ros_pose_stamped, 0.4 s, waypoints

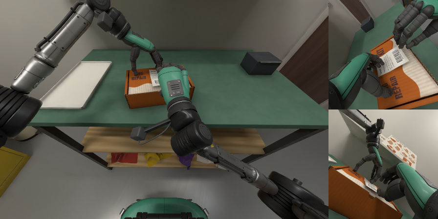R 521 3 931, 84 12 -53, 51 16 85, 20, tips 15 29 124, 22 64 125, 5 64 126, -13 65 122, -27 67 110. L 612 68 911, -6 -1 -100, -25 97 0, 75, tips 15 -2 124, 21 -91 125, 4 -92 126, -13 -92 122, -27 -91 108. Base. Head 0 33. Camera 214 0 1147, 64 0 -77, 0 -100 0
right_pose: {position: {x: 0.5214, y: 0.0035, z: 0.9306}, orientation: {x: 0.544, y: 0.684, z: 0.353, w: 0.335}}
right_gripper: {position: 0.0202}
right_thumb: {thumb_x: 0.0151, thumb_y: 0.0287, thumb_z: 0.1242}
right_index: {index_x: 0.0215, index_y: 0.0638, index_z: 0.1254}
right_middle: {middle_x: 0.0046, middle_y: 0.0639, middle_z: 0.1255}
right_ring: {ring_x: -0.0127, ring_y: 0.0646, ring_z: 0.1216}
right_little: {little_x: -0.0272, little_y: 0.0670, little_z: 0.1095}
left_pose: {position: {x: 0.6116, y: 0.0682, z: 0.9114}, orientation: {x: 0.128, y: -0.991, z: 0.003, w: 0.032}}
left_gripper: {position: 0.0745}
left_thumb: {thumb_x: 0.0153, thumb_y: -0.0021, thumb_z: 0.1241}
left_index: {index_x: 0.0211, index_y: -0.0914, index_z: 0.1251}
left_middle: {middle_x: 0.0041, middle_y: -0.0920, middle_z: 0.1256}
left_ring: {ring_x: -0.0127, ring_y: -0.0921, ring_z: 0.1217}
left_little: {little_x: -0.0270, little_y: -0.0915, little_z: 0.1083}
base: {forward: 0.0000, left: 0.0000, turn_left: 0.000}
head: {pan: 0.000, tilt: 0.574}

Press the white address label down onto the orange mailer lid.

right_pose: {position: {x: 0.5309, y: -0.0174, z: 0.9742}, orientation: {x: 0.556, y: 0.708, z: 0.346, w: 0.264}}
right_gripper: {position: 0.0192}
right_thumb: {thumb_x: 0.0153, thumb_y: 0.0288, thumb_z: 0.1241}
right_index: {index_x: 0.0215, index_y: 0.0639, index_z: 0.1254}
right_middle: {middle_x: 0.0046, middle_y: 0.0638, middle_z: 0.1256}
right_ring: {ring_x: -0.0127, ring_y: 0.0646, ring_z: 0.1215}
right_little: {little_x: -0.0271, little_y: 0.0671, little_z: 0.1095}
left_pose: {position: {x: 0.6117, y: 0.0689, z: 0.9034}, orientation: {x: 0.128, y: -0.991, z: -0.009, w: 0.039}}
left_gripper: {position: 0.0765}
left_thumb: {thumb_x: 0.0154, thumb_y: -0.0022, thumb_z: 0.1242}
left_index: {index_x: 0.0211, index_y: -0.0914, index_z: 0.1250}
left_middle: {middle_x: 0.0040, middle_y: -0.0962, middle_z: 0.1271}
left_ring: {ring_x: -0.0126, ring_y: -0.0922, ring_z: 0.1217}
left_little: {little_x: -0.0275, little_y: -0.0938, little_z: 0.1074}
base: {forward: -0.0002, left: 0.0000, turn_left: 0.000}
